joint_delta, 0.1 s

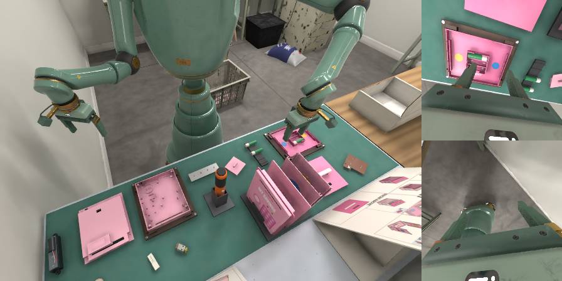R joints 28 -7 17 92 106 148 101, 463 -293 91, 0 0 -100, 0 -100 0, 110. L joints 40 79 -67 102 93 -74 82, 347 461 74, 0 1 -100, 58 -82 -1, 64. Torso joints 407. Camera 859 218 637, -61 -9 -79, -15 99 1

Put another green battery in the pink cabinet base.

R500500500501499502499500 L564437458518487441596500
